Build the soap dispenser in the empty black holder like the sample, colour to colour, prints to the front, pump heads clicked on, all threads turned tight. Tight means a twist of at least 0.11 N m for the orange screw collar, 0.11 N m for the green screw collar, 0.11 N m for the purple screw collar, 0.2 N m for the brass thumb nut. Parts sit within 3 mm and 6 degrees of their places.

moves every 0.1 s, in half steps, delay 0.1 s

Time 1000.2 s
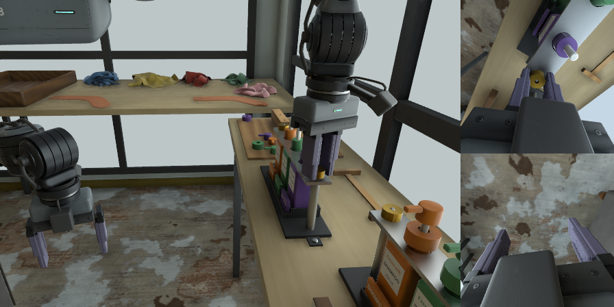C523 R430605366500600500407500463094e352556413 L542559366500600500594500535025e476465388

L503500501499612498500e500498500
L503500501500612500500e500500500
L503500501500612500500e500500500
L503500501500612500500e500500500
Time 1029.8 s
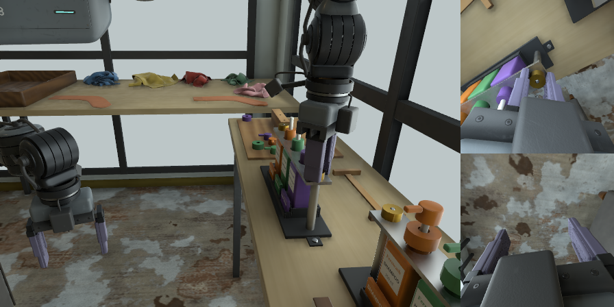C523 R430605366500600500407500463094e352556413 L542560366500600500437500422024e477463388

hold
L501500502500504500500
L501500502500528500500
L501500502500550500500
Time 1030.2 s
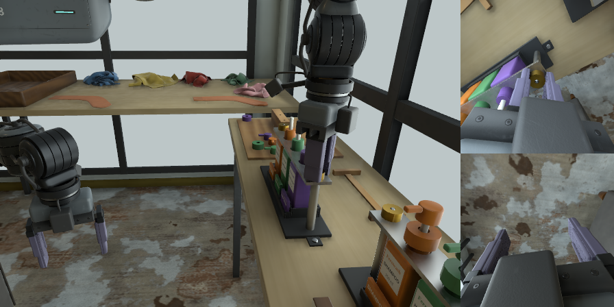C523 R430605366500600500407500463094e352556413 L542560366500600500434500425024e477463388

L501500502500536500500
hold
hold
L501500502500504500524
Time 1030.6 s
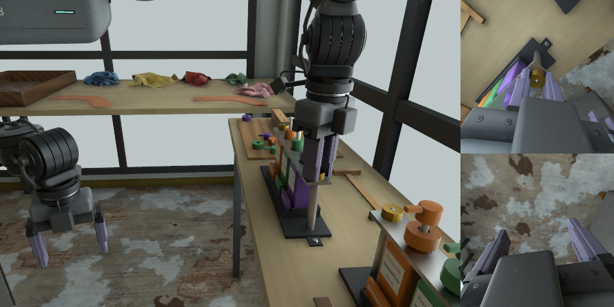C523 R430605366500600500407500463094e352556413 L542560366500600500421500439024e476465388

hold
hold
hold
hold
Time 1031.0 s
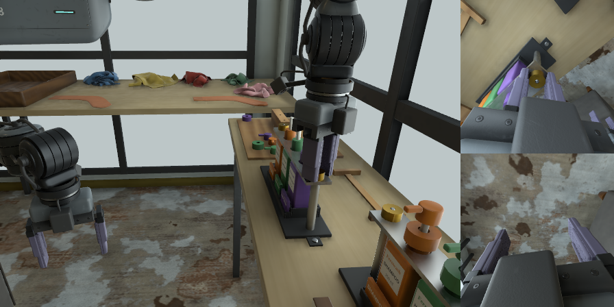C523 R430605366500600500407500463094e352556413 L542560366500600500420500440035e476465388

hold
L499498498
L500480500
L500458504500496500500
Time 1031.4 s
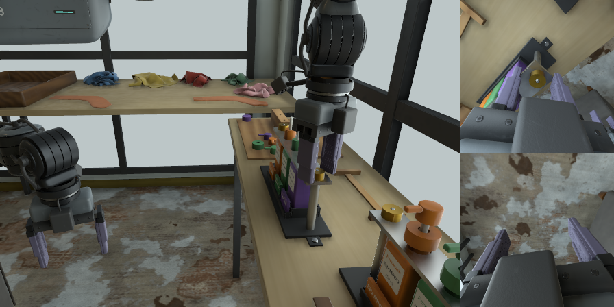C523 R430605366500600500407500463094e352556413 L542559366500600500420500440048e476465388

L498430519500478500500e487440506
L495416534502462499500e483420511
L491434549502448499500e480434510
L487464560501434502500e482454509
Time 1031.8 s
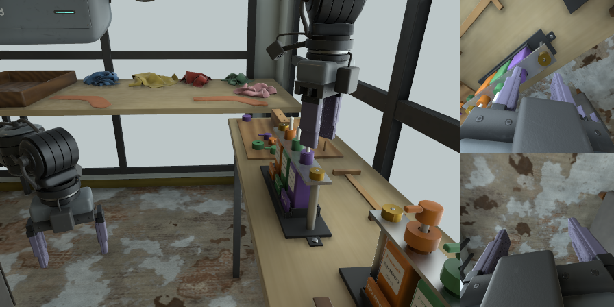C523 R430605366500600500407500463094e352556413 L541544372501600500434500425048e473453389

L485486572501420502500e486466507
L485496581500412500500e486468507
L486500583500408500500e491470509
L486500583500408500500e498474510
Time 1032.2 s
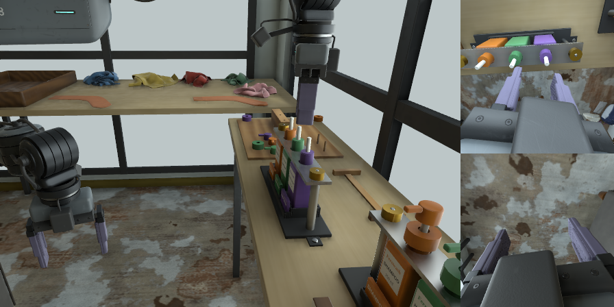C523 R430605366500600500407500463094e352556413 L538541388500600500491500400048e469444391

L487500585500408500500e501474511
L485500586501408502500e506474513
L484500584501408502500e510476515
L486500583502406499500e513476516
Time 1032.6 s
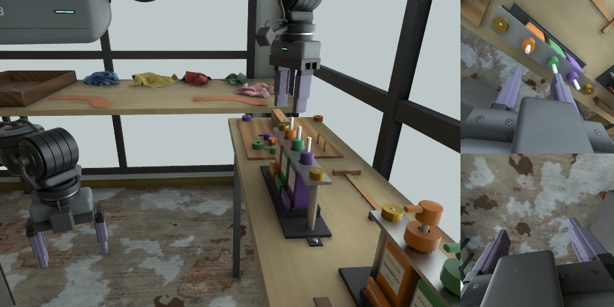C523 R430605366500600500407500463094e352556413 L535541407500600499559500419048e470438393

L486510583502408499500e521482516
L486520583500408500500e531496513
L486538583501410502500e541518506
L485552581501412502500e553526507
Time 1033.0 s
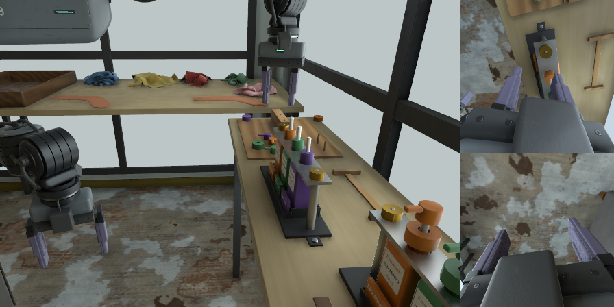C523 R430605366500600500407500463094e352556413 L532544426500600500598500478048e475435397

L486562579500412500500e564528515
L486570579500414500500e571534521
L486572579500416500500e576540527
L487572576502416499500e577544533
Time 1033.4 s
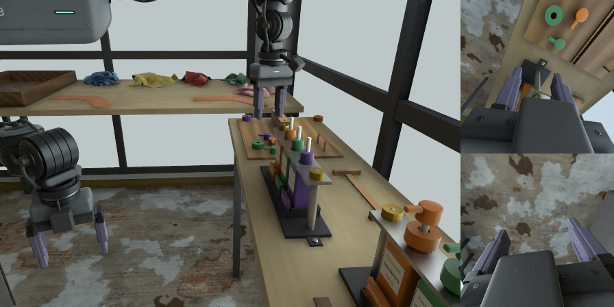C523 R430605366500600500407500463094e352556413 L529559444500600500590500544048e489442400

L487572573502418499500
L487566569500424500500
L490550552500442500500
L495534534500462500500
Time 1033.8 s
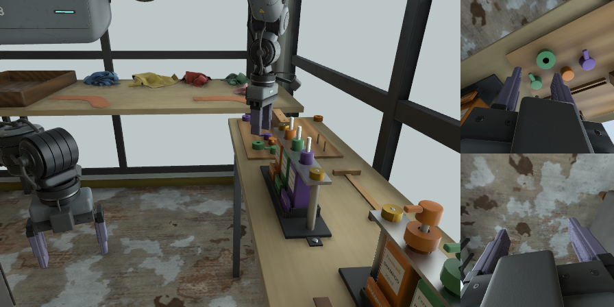C523 R430605366500600500407500463094e352556413 L526574460500600500549500587048e506452408

L496518515500482500500
hold
L500500500
hold
L500502500
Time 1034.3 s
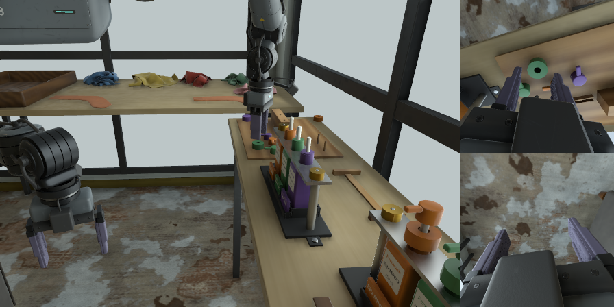C523 R430605366500600500407500463094e352556413 L526578463500600500539500592048e511456412

L500516500
L498532501
L498540501
L500538500
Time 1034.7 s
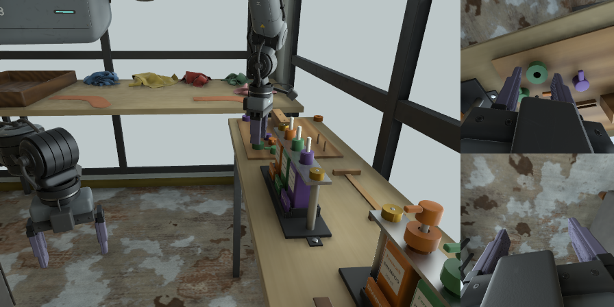C523 R430605366500600500407500463094e352556413 L526582463500600500539500592048e512459412

L500522500
L500506500
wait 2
L500500500500500500482
hold
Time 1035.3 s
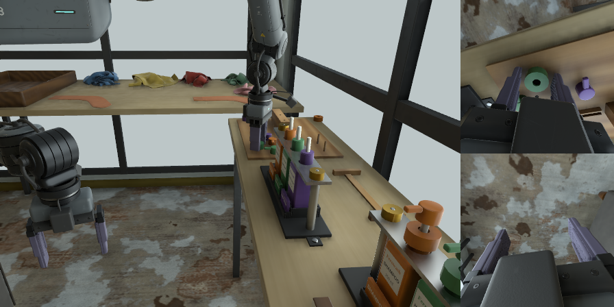C523 R430605366500600500407500463094e352556413 L526586463500600500539500592048e513463413

hold
hold
hold
hold
L501490497500498500494
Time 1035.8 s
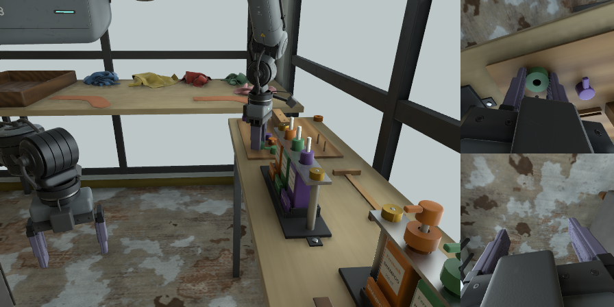C523 R430605366500600500407500463094e352556413 L526586463500600500539500592035e513463413

L503472492500494500500
L505450475500484500500
L510428453500470500500e456420479
L514416435500460500500e439402477
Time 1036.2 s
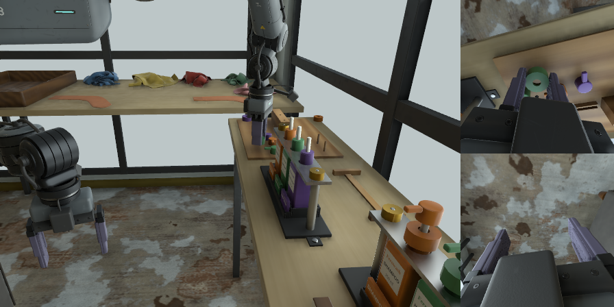C523 R430605366500600500407500463094e352556413 L526580461500600500533500594035e511457411

L516410429500454500500
L517410427500450500500
L517414422501448502500
L520424414501444502500
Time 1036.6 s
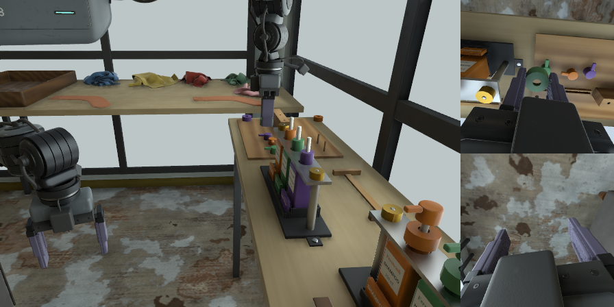C523 R430605366500600500407500463094e352557413 L529561445501600500499500600035e495436407

L522436406500438500500
L523450399500434500500e456458506
L523464394500430500500e473468509
L525478394500430500500e487484506
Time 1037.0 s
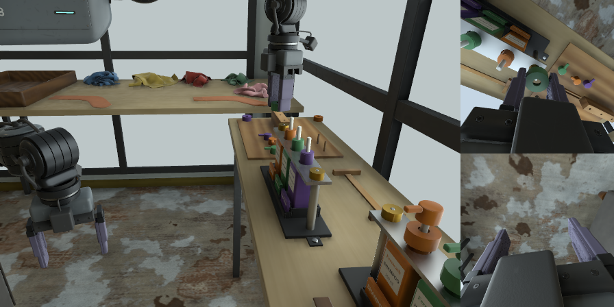C523 R430605366500600500407500463094e352556413 L534546424500600500454500589035e481424407

L525488394500430500500e495504494
L520494410497440499500e493520481
L513498436497458499500e493524477
L507502465500474500500e496518484
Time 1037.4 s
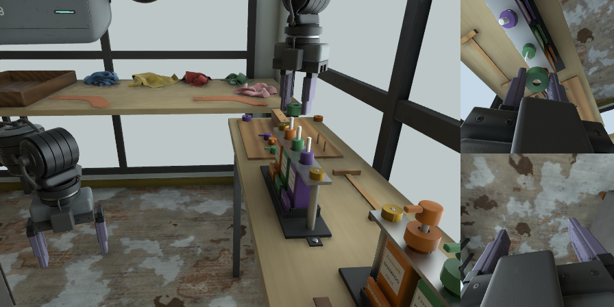C523 R430605366500600500407500463094e352556413 L539542402500600500417500556035e479424406

Le499508494
L499500498
hold
L500500500
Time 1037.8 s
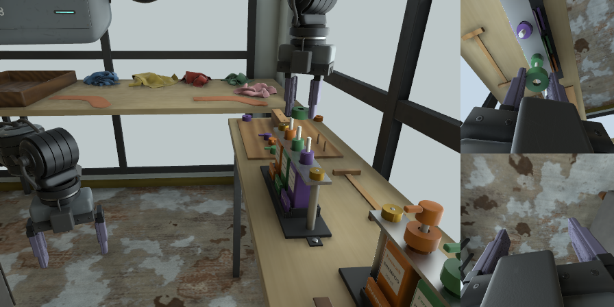C523 R430605366500600500407500463094e352556413 L539542397500600500411500546035e478426404

L503506501500494500500
L503516501500484500500e508514494
L501524502498482501500e504522487
L500526500500488500500e504524487
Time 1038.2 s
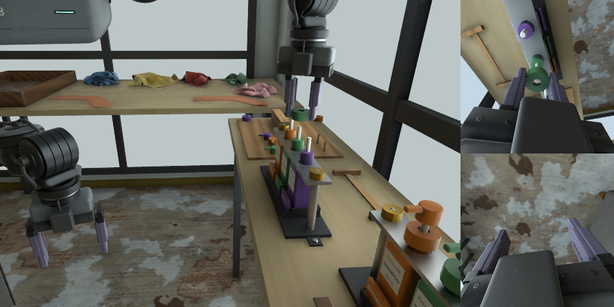C523 R430605366500600500407500463094e352556413 L540544397500600500409500540035e479428403

L500526500500494500500e505522488
L500530500
L501530502
L501524502e504522489
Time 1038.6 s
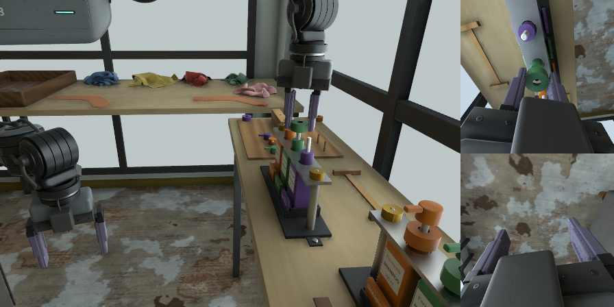C523 R430605366500600500407500463094e352556413 L540550397500600500406500535035e480433400

L500516500e497522486
L499510498e496518488
L499506498500486500500e499510494
L500506500500462500500
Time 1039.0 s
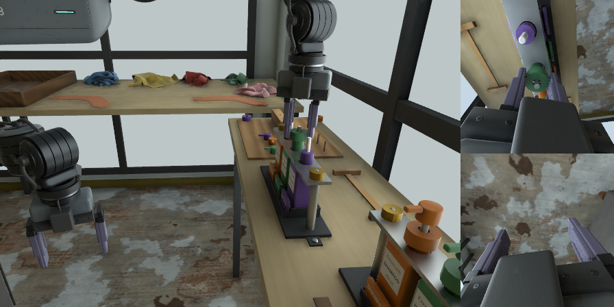C523 R430605366500600500407500463094e352556413 L540554397500600500406500535035e481437398

L500504500500446500500
L500502500500442500500
L498500501500442500500
L498500501500442500500
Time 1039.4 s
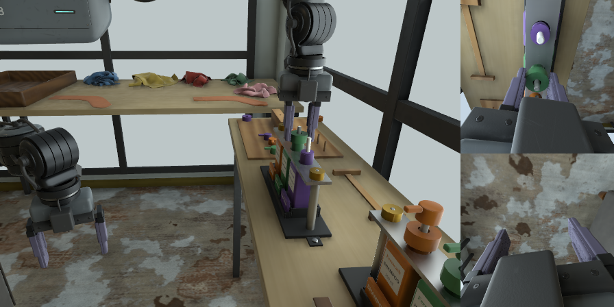C523 R430605366500600500407500463094e352556413 L540555397500600500400500499035e482436399

L500500500500444500500
L500502500500446500500e520478526
L500504500500456500500e538462550
L501506502500478500500
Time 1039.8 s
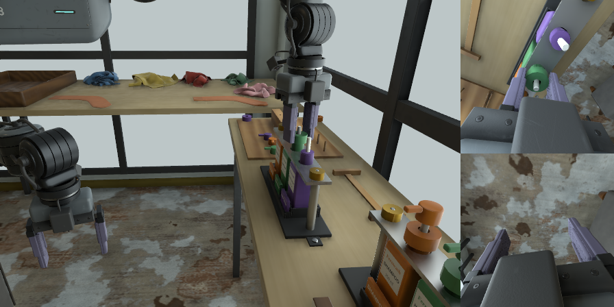C523 R430605366500600500407500463094e352556413 L539556397500600500410500457035e485432403

L503506501500494500500
L499504498
hold
hold
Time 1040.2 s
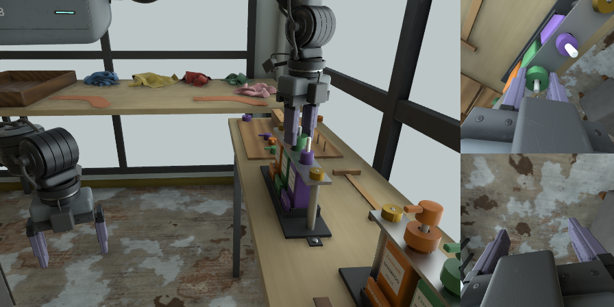C523 R430605366500600500407500463094e352556413 L540556397500600500415500448035e489429407

hold
hold
L501502502500548500500
L501502502500594500500
L501502502500610500500e465542453
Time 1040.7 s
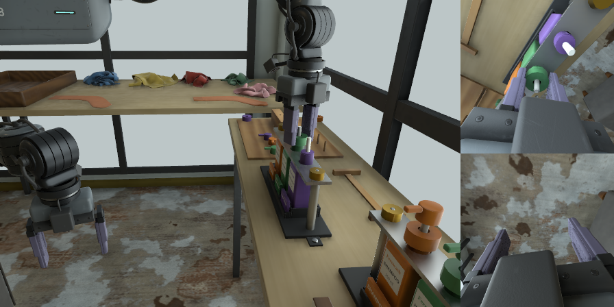C523 R430605366500600500407500463094e352556413 L540556397500600500408500461035e488430406

L500502500500612500500e458556443
L500502500502612499500
L500502500502612499500
L500502500500610500500
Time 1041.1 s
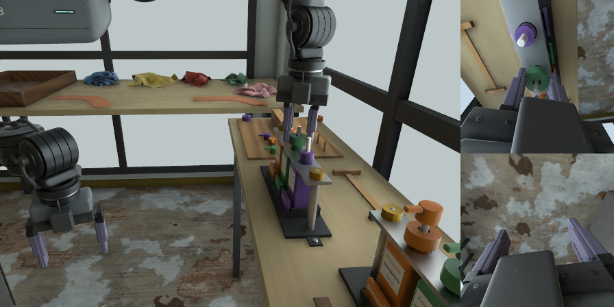C523 R430605366500600500407500463094e352556413 L540557397500600500410500543035e481439397

L500502500500610500500
L500502500500612500500
L500502500500612500500
L500502500500610500500
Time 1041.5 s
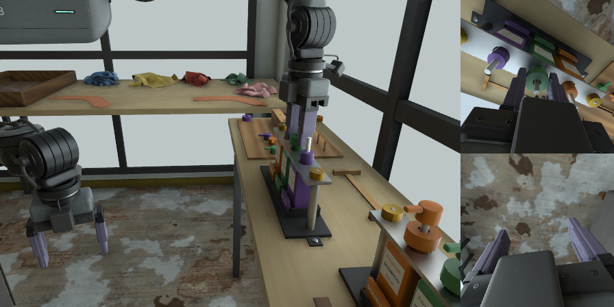C523 R430605366500600500407500463094e352556413 L540557397499600500474500596035e477447392

L501502502500610500500
L501502502500610500500e492516493
L501502502499612498500
L501502502500612500500
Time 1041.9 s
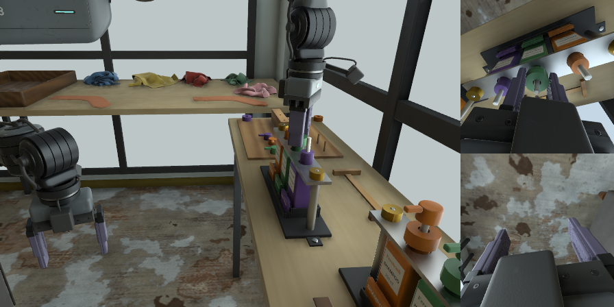C523 R430605366500600500407500463094e352556413 L540557397499600500555500583035e475452390

L500502500502610499500e491526491
L500502500501610497500
L501502502499612498500e496508497
L501500502500612500500e500500500
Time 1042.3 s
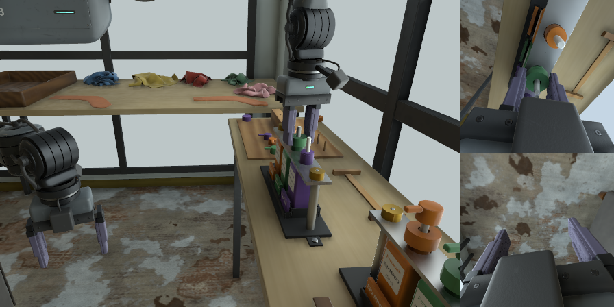C523 R430605366500600500407500463094e352556413 L539557397500600500599500513035e473458388

L502500499502610499500e496508497
L502500499502610499500e500498500
L500500500500612500500e501494502
L501500502500612500500e500500500
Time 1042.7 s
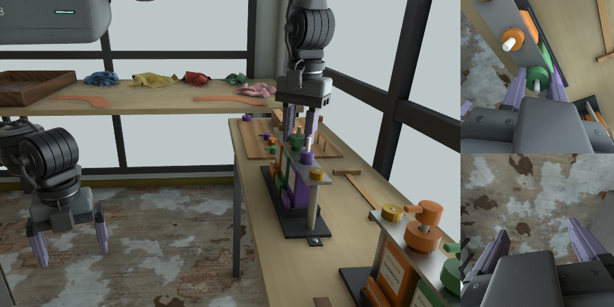C523 R430605366500600500407500463094e352556413 L540557397500600501575500434035e473458388

L501500502500610500500e500500500
L500502500500610500500e500500500
L500500500500610500500e500500500
L500500500500612500500
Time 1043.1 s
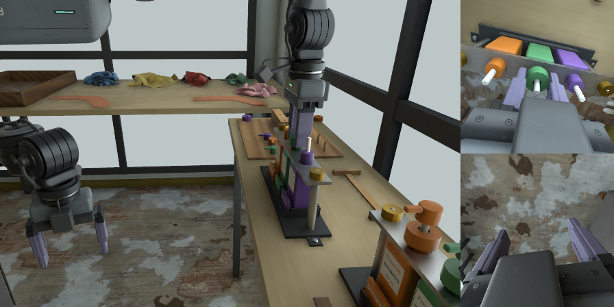C523 R430605366500600500407500463094e352556413 L540557397500600500500500400035e473458388

L500502500500608500500e496520496
L500500500500590500500
L501500502500574500500e492530493
L501500502500566500500e488544490
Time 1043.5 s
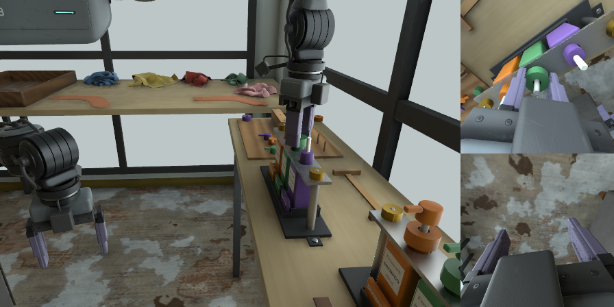C523 R430605366500600500407500463094e352556413 L540557397500600500429500430035e472461387

L500500500500548500500e489546492
hold
L500500500502504499500
hold
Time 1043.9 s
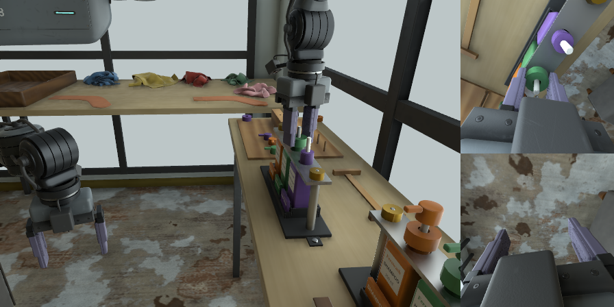C523 R430605366500600500407500463094e352557413 L540557397500600499409500458035e471469386

hold
L501500502500500500510
hold
hold
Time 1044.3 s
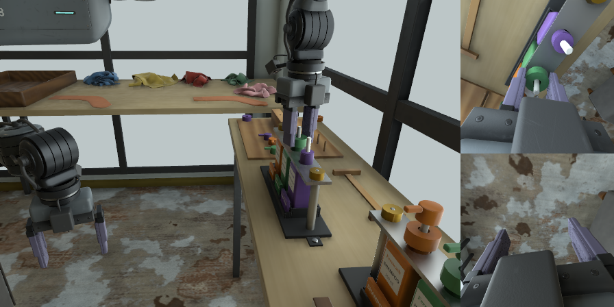C523 R430605366500600500407500463094e352557413 L540557397500600500409500458035e470469386

hold
hold
hold
L500500500500478500500e506482504
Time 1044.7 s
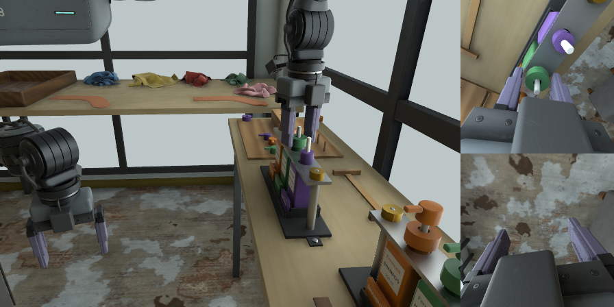C523 R430605366500600500407500463094e352557413 L540557398500600500409500458045e470469386

L500500500500434500500e514440511
L501498497500402500500
L499498498500390500500e509462509
L498500501500390500500
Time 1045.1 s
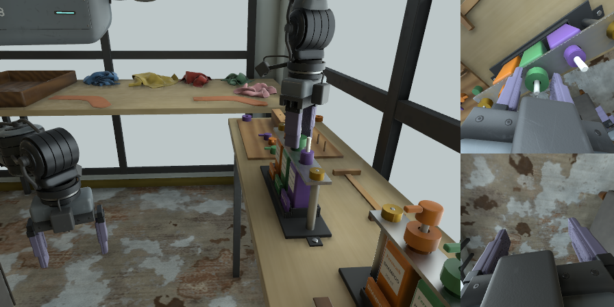C523 R430605366500600500407500463094e352557413 L540557397500600500444500417045e472461387

L500500500500390500500
L501500502500388500500e510468511
L500500500500388500500
L500500500500388500500e505482506
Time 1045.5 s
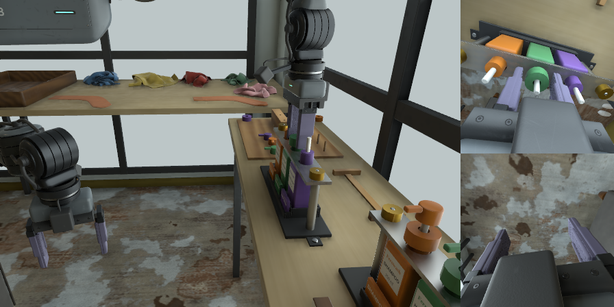C523 R430605366500600500407500463094e352556413 L540557397500600500526500403045e474454389

L500500500500390500500
L500500500500388500500
L501500502500388500500e512468514
L500500500500390500500
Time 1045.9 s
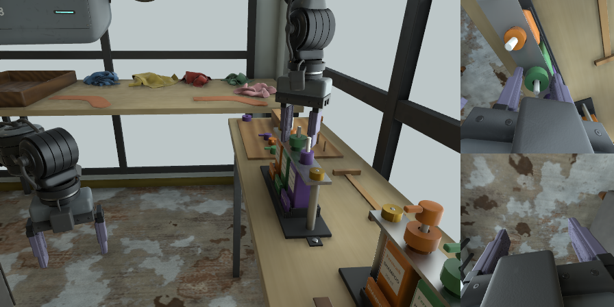C523 R430605366500600500407500463094e352556413 L540557397500600500590500457045e476450391

L500500500500390500500
L500500500500388500500e516470519
L500500500500388500500
L500498500500390500500e508482512
